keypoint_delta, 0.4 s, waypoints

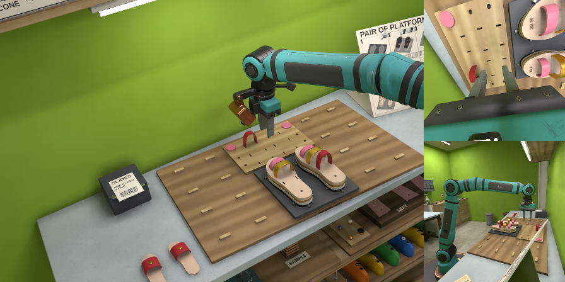R 63 813 1159, 0 100 0, 43 0 -90, 34. Camera 1746, -8 58 81, 99 13 0

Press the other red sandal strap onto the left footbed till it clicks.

R447516549499499501499500501
